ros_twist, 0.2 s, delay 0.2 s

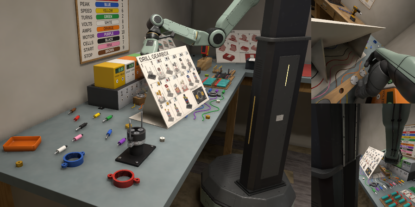R 44 647 141, 0 -1 -100, -82 57 0, 31, tips 21 22 131, 22 91 132, 8 53 90, -13 49 79. Base. Camera -1173 1099 443, 88 -34 -34, -36 -93 1

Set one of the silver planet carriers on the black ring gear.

twist: {linear: {x: 0.000, y: -0.001, z: -0.118}, angular: {x: 0.00, y: 0.00, z: 0.00}}
gripper: {position: 0.031}
thumb: {thumb_x: 0.000, thumb_y: 0.000, thumb_z: 0.000}
index: {index_x: 0.000, index_y: 0.000, index_z: 0.000}
middle: {middle_x: 0.000, middle_y: 0.000, middle_z: 0.000}
ring: {ring_x: 0.000, ring_y: 0.000, ring_z: 0.000}
cmd_vel: {linear: {x: 0.000, y: 0.000}, angular: {z: 0.00}}
